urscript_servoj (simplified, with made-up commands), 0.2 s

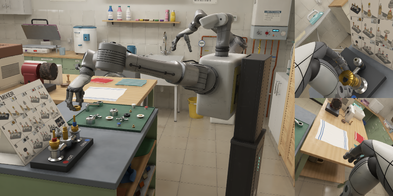R joints 26 98 16 111 -84 93 -150, 445 -401 1238, 0 0 -100, 100 0 0, 104, tips 9 -10 133, 25 112 135, 7 113 135, -11 113 131. L joints 91 81 -92 118 80 -106 145, 575 453 1049, 0 -1 -100, 6 -100 1, 31, tips 15 -27 134, 26 -74 135, 6 -75 135, -12 -47 60. Torso joints 698. Base. Camera -352 1360 1464, 49 -82 -28, -86 -52 2
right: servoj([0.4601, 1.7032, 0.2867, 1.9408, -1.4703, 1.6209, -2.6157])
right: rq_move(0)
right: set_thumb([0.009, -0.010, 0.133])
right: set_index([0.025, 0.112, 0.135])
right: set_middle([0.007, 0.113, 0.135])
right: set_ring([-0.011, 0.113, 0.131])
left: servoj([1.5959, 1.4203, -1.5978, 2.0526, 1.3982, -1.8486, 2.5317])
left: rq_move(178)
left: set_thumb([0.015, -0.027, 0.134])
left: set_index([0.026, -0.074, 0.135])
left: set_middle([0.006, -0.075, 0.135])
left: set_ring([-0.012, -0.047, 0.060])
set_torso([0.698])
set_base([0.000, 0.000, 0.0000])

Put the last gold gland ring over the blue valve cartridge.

right: servoj([0.4604, 1.7035, 0.2845, 1.9397, -1.4710, 1.6198, -2.6169])
left: servoj([1.5820, 1.4706, -1.5970, 2.0401, 1.4196, -1.8742, 2.5764])
left: rq_move(214)
left: set_thumb([0.014, -0.053, 0.126])
left: set_index([0.024, -0.061, 0.132])
left: set_middle([0.007, -0.062, 0.131])
